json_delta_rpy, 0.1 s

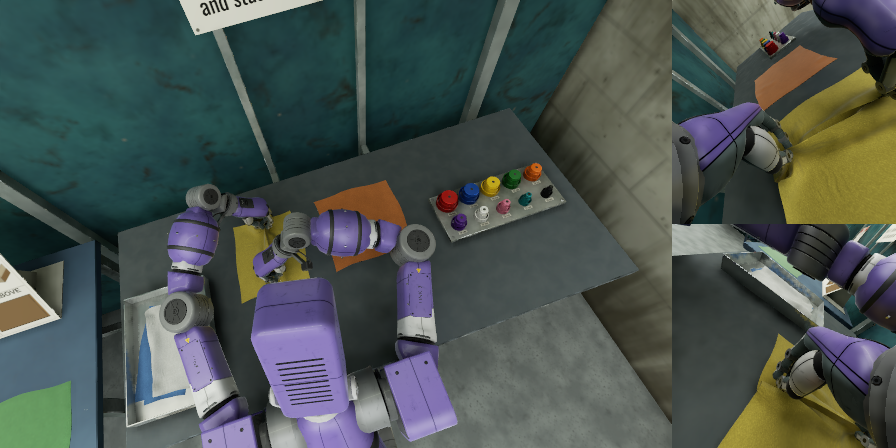R 491 54 31, 0 0 -100, 0 100 0, 0, tips 15 43 122, 24 49 125, 5 47 123, -10 43 55. L 668 53 31, 0 0 -100, 0 100 0, 0, tips 18 -45 121, 23 -59 124, 3 -46 123, -10 -43 56. Base. Camera 91 -78 989, 46 -8 -88, -30 -95 -8

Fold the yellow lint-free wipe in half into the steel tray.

{"right": {"position": {"x": 0.5, "y": 0.3, "z": 1.3}, "grip": 0.30, "thumb": {"thumb_x": -0.5, "thumb_y": -7.9, "thumb_z": 0.8}, "index": {"index_x": -0.1, "index_y": 6.7, "index_z": 0.0}, "middle": {"middle_x": 0.3, "middle_y": 7.0, "middle_z": 0.0}}, "left": {"position": {"x": 0.0, "y": 0.0, "z": 1.9}}}
